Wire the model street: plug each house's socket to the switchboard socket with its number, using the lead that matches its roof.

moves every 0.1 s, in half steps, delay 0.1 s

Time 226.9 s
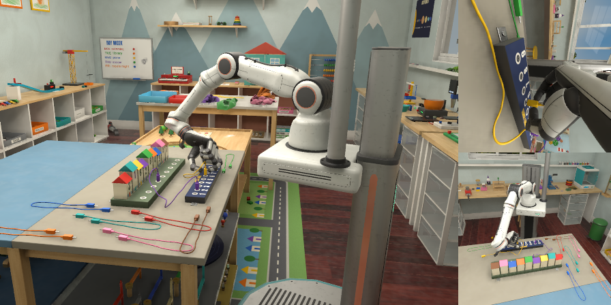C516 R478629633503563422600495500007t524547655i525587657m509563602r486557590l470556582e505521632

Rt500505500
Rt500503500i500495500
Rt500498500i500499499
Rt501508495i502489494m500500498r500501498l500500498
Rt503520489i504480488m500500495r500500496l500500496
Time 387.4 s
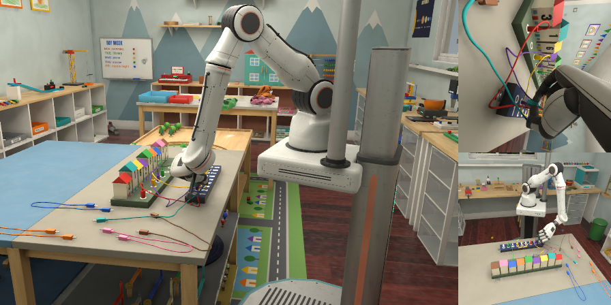C516 R475625591539558571413497550000t524552654i526581656m509564589r486561579l469560572e510486548

Rt501506498i501494498
Rt501504498i501495498
R499502503500500500500
Rt501505498
R501504502503500501500
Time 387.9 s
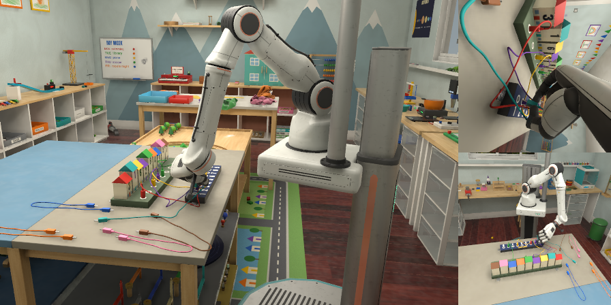C516 R475625591539559571413497550000t524552654i526581657m509564589r486561579l469560572e510486548

R500508500505500502500
R500512500507500501500
R498512501
R499510503503500501500
R499508503
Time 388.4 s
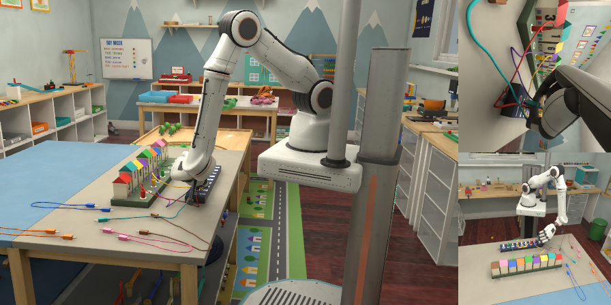C516 R475626591538556573413494550000t524552654i526581657m509564589r486561579l469560572e509490545

R500508500
R498508496499500498500
R496506495
R495504494
R495504494500500500500t501506498i501494497
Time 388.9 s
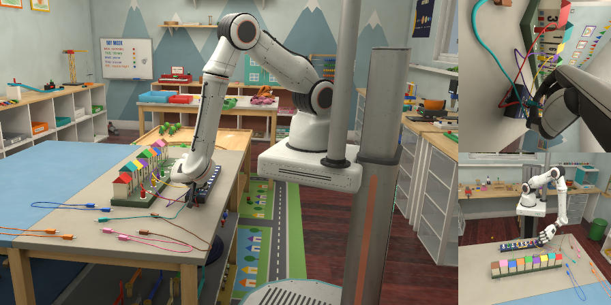C516 R474628590538556574414494550000t524552654i526581657m509564589r486561579l469560572e508491544

R493506494t501507497i501493496
Rt501508497i501492496
R499506503t502509496i502491495
Rt501505498i501494498
Rt501507497i501493497
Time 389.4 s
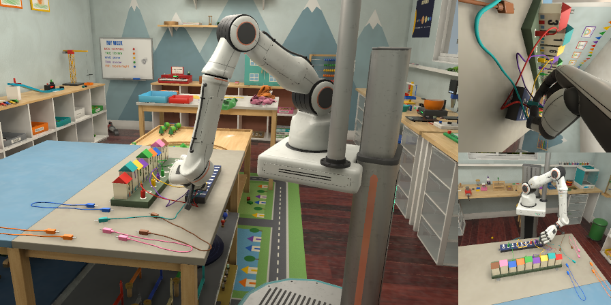C516 R473628588538556574413494550000t524552654i526581656m509564589r486561579l469560572e508492544

Rt502508497i502492496
Rt501505498i501494497
hold
Rt501506498i501493497m500500501r499500500l501500501
R499502503t502511496i502489495r499500501l501499502
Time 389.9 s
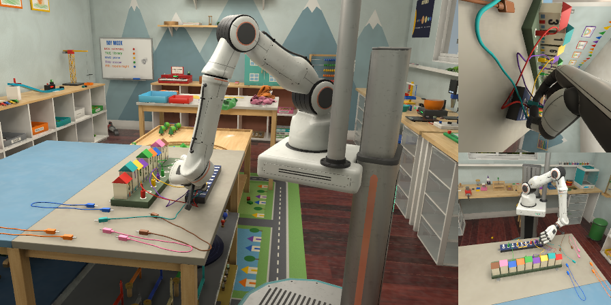C516 R474629588538556574414494550000t524552654i526581657m509564589r486561579l469560572e508492544

R497502503t502514494i502486493l501499501
hold
Ri503486493m500500499r500500499l500500499
R499506503
R499510503
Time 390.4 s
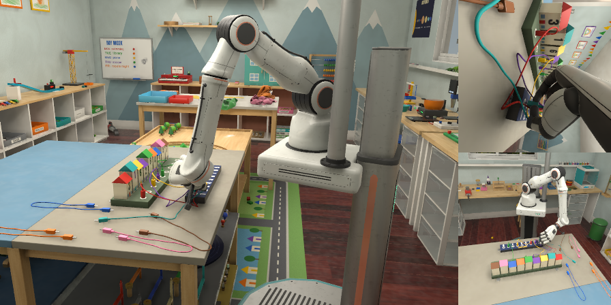C516 R473629588538556574414494550000t523552654i526581657m509564589r485561580l469559573e507493544

R500512504t503515493i503484492r500501499
R502514504t504518491i503482489
R502516504499500498500t504521489i503479487
R502516504t505523488i503476485
R502518504t506525486i503474483
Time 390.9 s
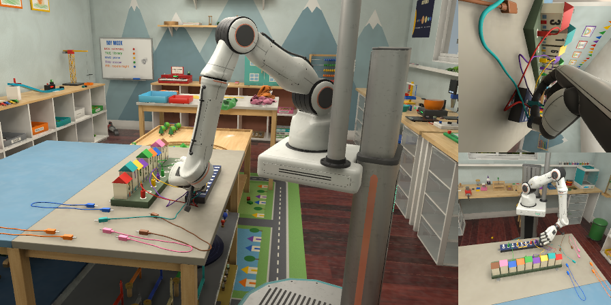C516 R473630589539556573414494550000t522554653i528581657m509564589r486561579l468559572e506494543

R502518504t507528484i505471480
R502518504
R502520504
R500520504
hold
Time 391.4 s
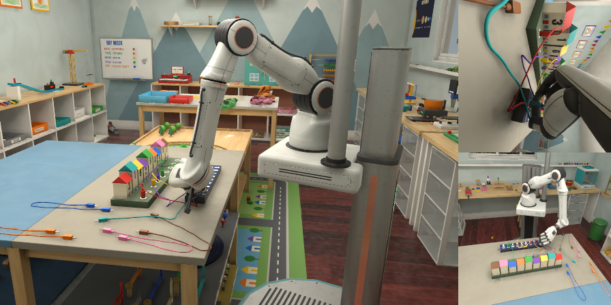C516 R473632588538556573414493550000t519554652i526582657m509564589r486561579l468559572e506495543

R500514504
R500510504
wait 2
R500514504
R500518504
R500520504
R500522504
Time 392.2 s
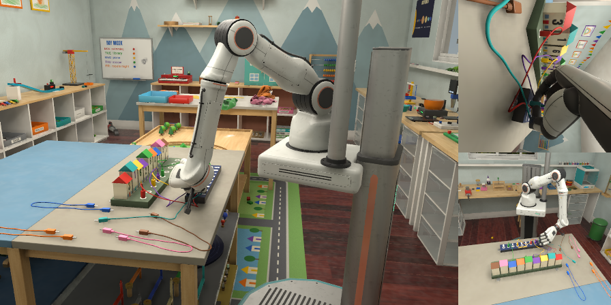C516 R473632588538556573414493550000t519554652i526582657m509564589r486561579l468559572e506496543

R500522504
hold
R500516504
R500514504
hold
hold
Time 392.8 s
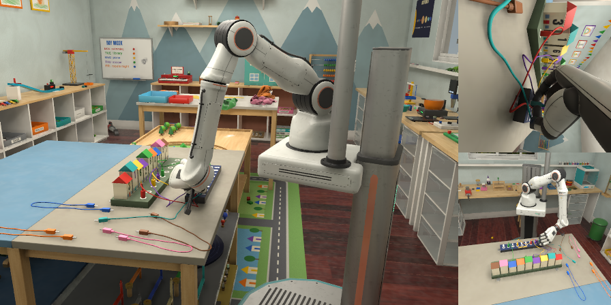C516 R473633588538556573414493550000t517555651i526582657m509564589r486561579l468559572e506496543

R500502504
R500494504
R500494504
hold
hold
hold
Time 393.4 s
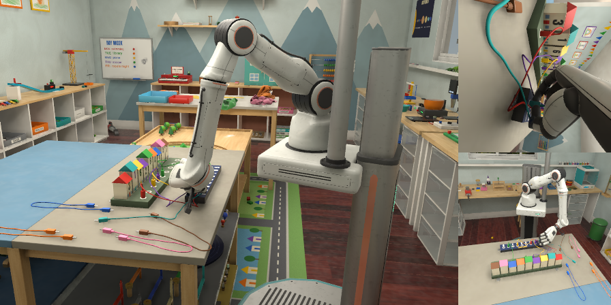C516 R473632589538556574413494550000t520554652i526581658m509564589r486561579l468559572e506495543

R499502503
R499506503
R499508503
R499512503
hold
hold
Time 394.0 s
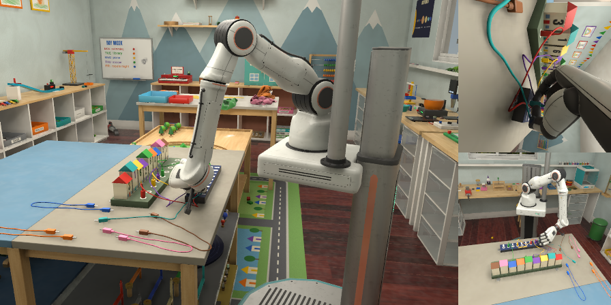C516 R473632588538556574414493550000t519554652i526581658m509564589r486561579l468559572e506496543

R500508504499498498500t509527486i506471480
R500506504t508519491i504479486m500499504r500499502l501499502
Rt506503499i501495495m500497510r500498506l502497508
Rt505491502i499507498m500499510r500495510l501498507
R499504503t505489503i498509499m500500509r500497511l501498509
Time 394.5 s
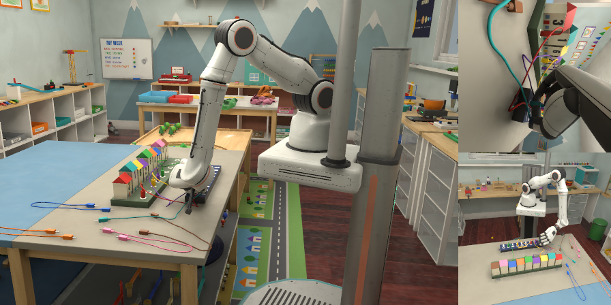C516 R473632589538556574413494549000t522552653i526582656m509562597r486559585l469556578e506496543

R498494501t504489502i498509500m500500504
R491472491t503492502i499504501m500500503r500501504l501499504
R485448487t502494501m499500503r500500502l501500502
R483422512t500498500i500499500m499500503
R486410552500502500500t498502500m500500503l500500501
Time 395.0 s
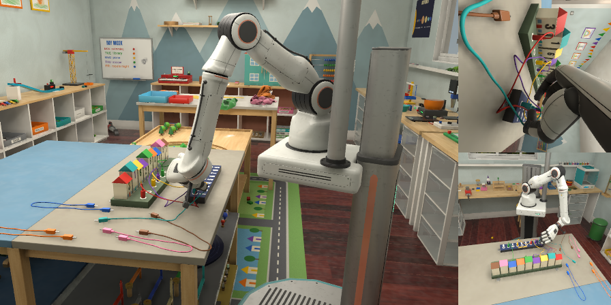C516 R471621588538556574413494549015t526540655i525591657m509562604r486557594l470555584e511487546

R490422590t498504500m500500502
R493442613i500499500
R498460623
R498470628
R498480628
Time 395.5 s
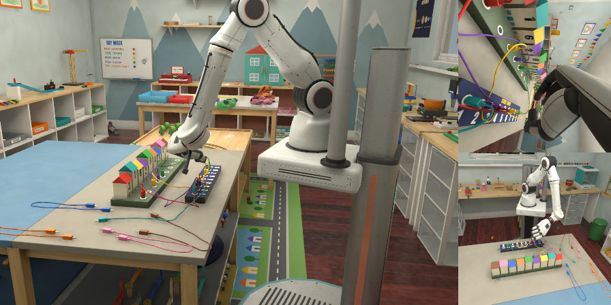C516 R469605619539556573414495550011t524544655i525590657m509562605r486557594l469555585e517474566

R498486628
R499490616
R499496597
R500500570
R500502548
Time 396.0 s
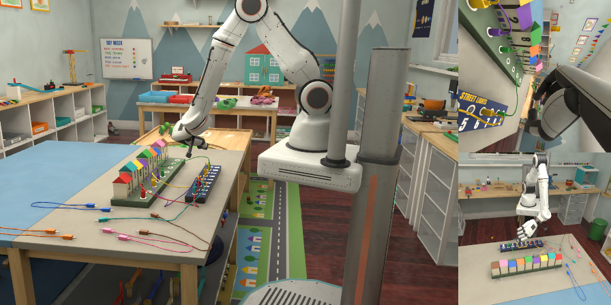C516 R470603643539556573414495550011t524544655i525590657m509562605r486557594l469555585e518471581

R499502527
hold
hold
hold
hold
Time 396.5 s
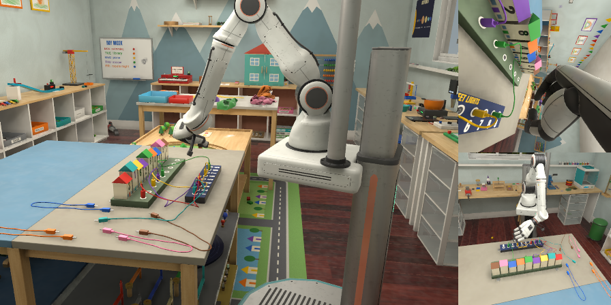C516 R469603646539556574414494550011t524544655i525590657m509562605r486557594l469555585e518471583

hold
R499504503
hold
R497504503
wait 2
R493478490496502511500t500501500i500498500
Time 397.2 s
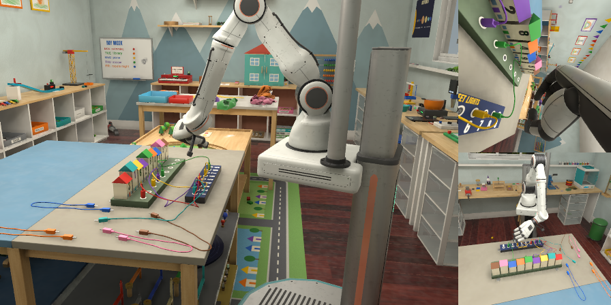C516 R469603646539556574414494550011t524544655i525590657m509562605r486557594l469555585e517472583

R483456472491504524500t501504498i501495498m500500499r500500499l501500499
R469448444489502534500t500501500i500498500m500501500r500501500l501500500
R453456418485500535500t501505498i501494498m500500499r500500499l501500499
R444468403484498533500t501510496i502489496m500500496r500500496l501501497
R441480402483496531500t500499500i500501500m500500501r500500501l500500501
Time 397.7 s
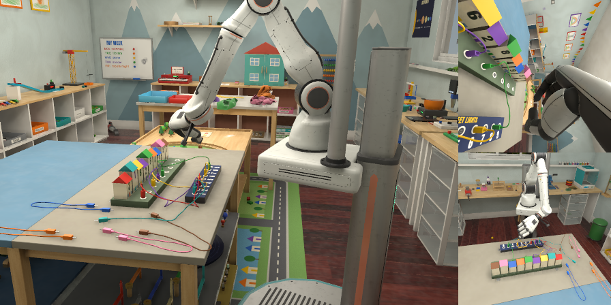C516 R460593631523570567418477552005t525547654i525586656m509562604r486557593l470555584e529463576

R442490403482498528500i499505502r500500501l500500501
R440496400479498527500t499493503
R439502398478500525500
R440508400478500525500
R440514400476502524500
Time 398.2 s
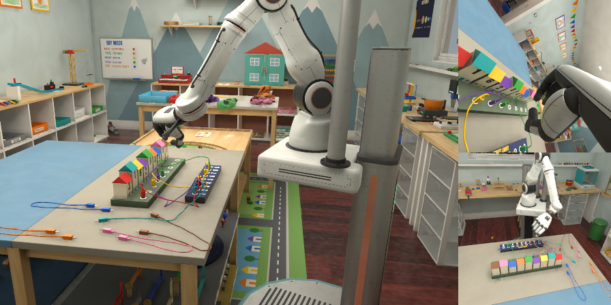C516 R444591603502584555424465556009t524545655i525588657m509562605r486557594l470555584e530464568

R441518402475504522500
R442522403475506522500
R442528403475506522500
R445534406473510523500
R445538406470512522500
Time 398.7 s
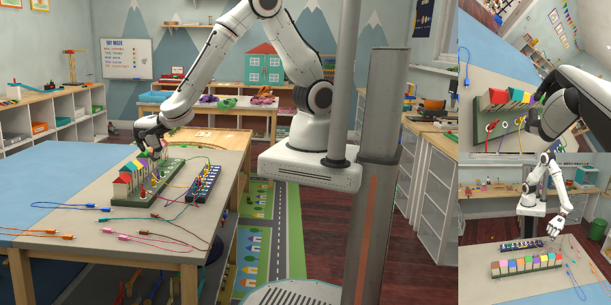C516 R426598572483593534438463569009t524545655i525588657m509562605r486557594l470555584e522471558

R446544408469514523500
R446552412468516521500
R450562417466520522500
R454570422464524523500
R458582431463528521500
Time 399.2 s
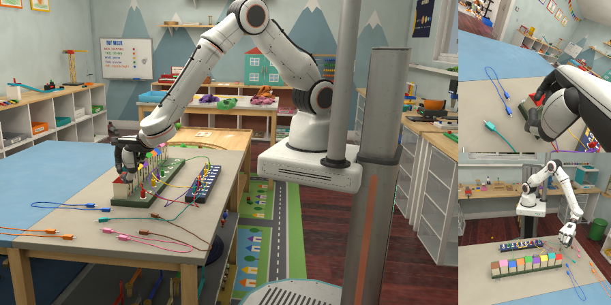C516 R411613547468594511459476588009t524545655i525588657m509562605r486557594l470555584e511486547

R465590441463532521500
R476588460467534519500
R488574479472530515500
R495554494478522510500
R498532501485514506500
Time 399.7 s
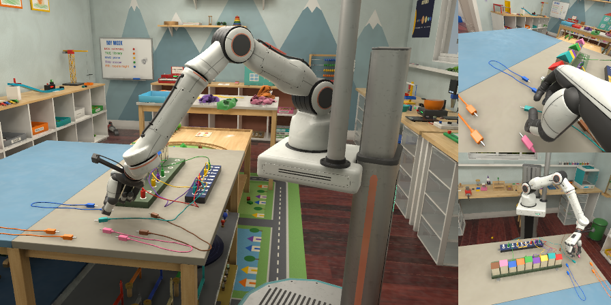C516 R405632536455589498487496599009t524545655i525588657m509562605r486557594l470555584e503503540

R499516503
R502506504497502499500
hold
R499500503
R497502503t500501500i500499500
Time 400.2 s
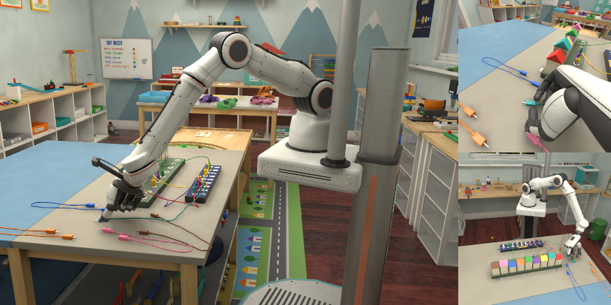C516 R405635535453588496492500600009t524545655i525588657m509562605r486557594l470555584e503504540

R494504511500498500500
R492504521500496500500
R489508525500492500500
R490512522499492498500
R495520513499494498500
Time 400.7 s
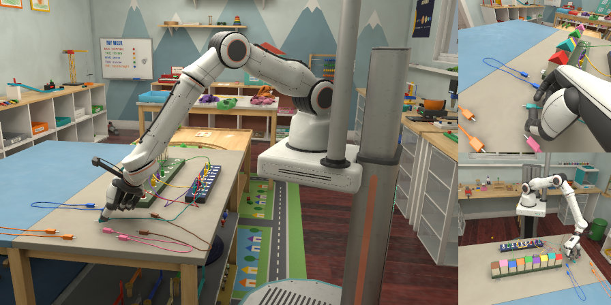C516 R403636539453588494488500599008t524546655i525588657m509562605r486557594l470555584e501504543

R499524507500498500500
R501522502
R500518500
R501514502
R501510502
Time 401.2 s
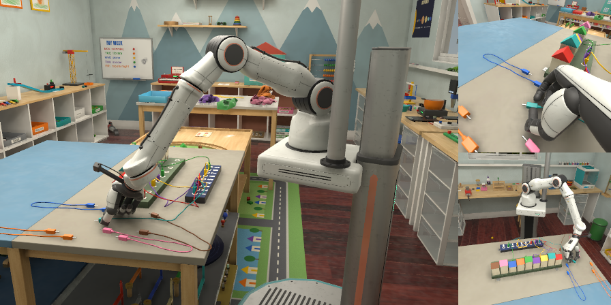C516 R402641540454589494486500599008t524546655i525588657m509562605r486557594l470555584e500507542

R499506503
hold
hold
R499504503500498500500t500504500i500495500
hold
hold
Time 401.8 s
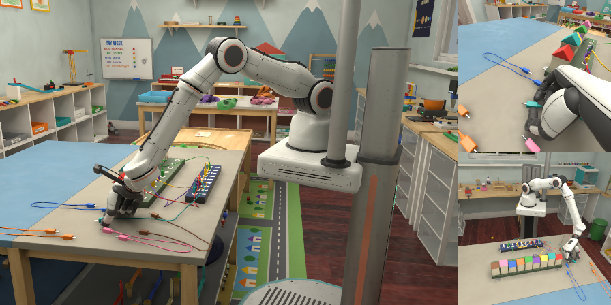C516 R402642539454588493485500599003t525549654i525584657m509562605r486557594l470555584e500507542

Rt500503500i501495500
hold
Rt499499500i500499500
Rt500502498i500497498m500500499r500500499l500500499
Rt500506497i501494496m500500496r500500496l501500496
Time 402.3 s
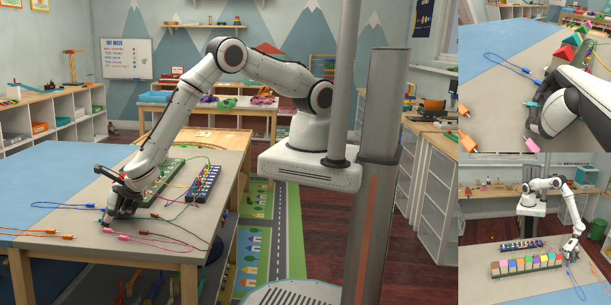C516 R402642539454588493485500599001t525550654i526582657m509562605r486557593l470555584e500507542

Rt501510496i502490495m500499495
Rt500506498i501495498m500500495r500500496l501501496
R501498502t500504499i500496499m500500495r500500496l501501496
R501474502491510500500m500500496r500500496
R499446503481522502500m500500496r500501496l501501497
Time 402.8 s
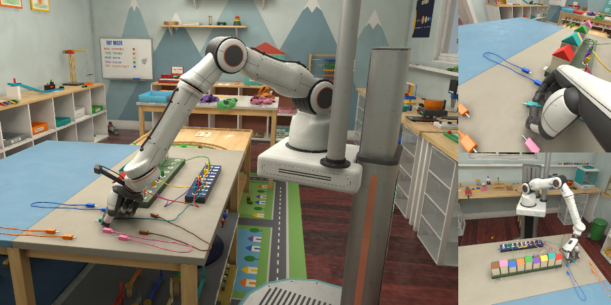C516 R403640539454588492488502599000t525551654i526581656m509562597r486557587l470556578e500506543

R497416503472534501500m500500496r500501496l500501497
R499402503464540498500t500505498i501494497m500500496r500501496l500501497
R497394499460542498500t500507497i501493496m500500496r499501496l500501497
R498400501457542497500t501508497i502492496m500501496
R498402501455542498500t501509496i502491495r499502498l500501498
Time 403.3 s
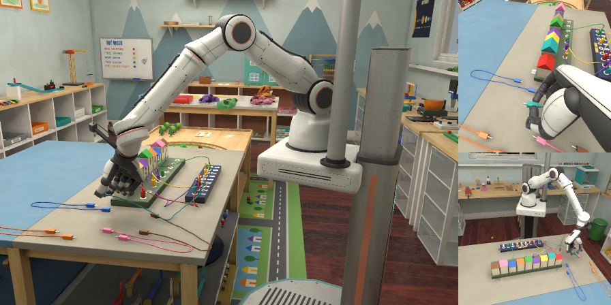C516 R403613539447583481527537589000t525551654i526580656m509562591r486558581l470558573e507489551

R497404503455540498500t501510496i502490495m500502498l500501499
R497402503453538497500r500502499
R497404503451536498500t501510496i502489495r500502499
R499406503451534498500
R499406503449532499500
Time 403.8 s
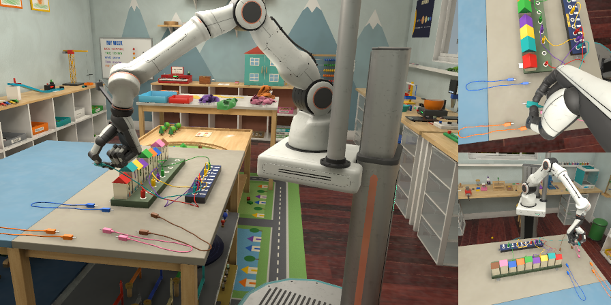C516 R402589538440574470551565556000t525551654i526580657m509564589r486561580l469559573e516475562

R498406505447530499500
R501408508447530499500
R506412513446530498500
R511414519446530498500
R516418530447530499500
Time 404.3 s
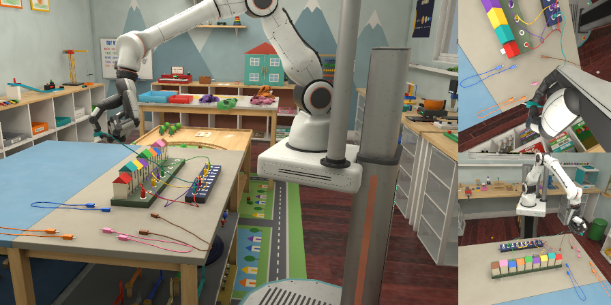C516 R403564539429557459561579503000t525551654i527580657m509564589r486561580l469559573e526465573

R523426538449530499500
R531434545448532497500
R536444547448534497500
R540458550450534496500
R541472548452534495500
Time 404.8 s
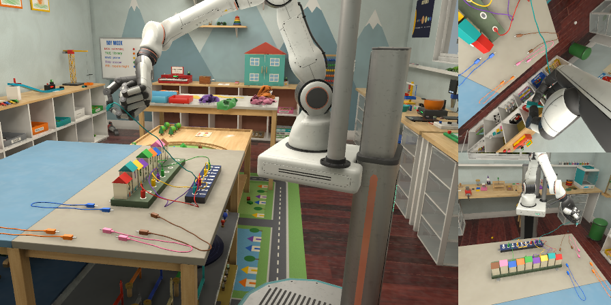C516 R411547549417539461555567450000t525551654i527580657m509564589r486561580l469559573e542458582

R538492546453536492500
R537514543452536491500
R534536542454536490500
R531550541457536486500
R530562537459536486500
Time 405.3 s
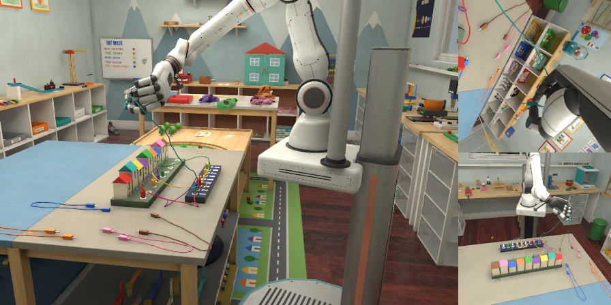C516 R421551561409534476535532412000t525551654i527580657m509564589r486561580l469559573e548456585

R529568535459538486500
R530572537460542485500
R530574537462542484500
R527578536465544485500
R521584537467546484500
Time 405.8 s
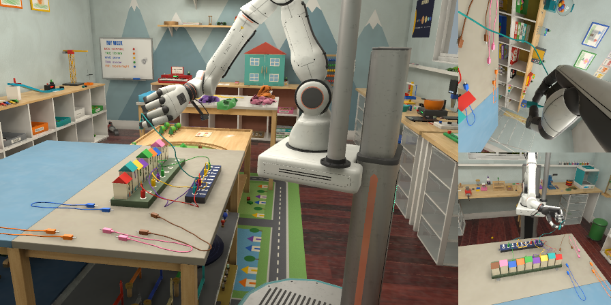C516 R429570571409542498500494400000t525551654i527580657m509564589r486561580l469559573e542458589

R511590539471548484500
R501598541476550485500
R490602542481550487500
R483608540485550487500
R478608538490548487500
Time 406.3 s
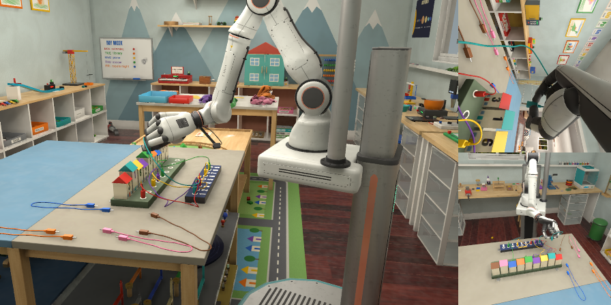C516 R429597584422556526454475415000t525551654i527580657m509564589r486561580l469559573e524468591

R477610537495546489500
R482602528500538491500
R488586516501530493500
R492564506502522495500
R496544500502514495500
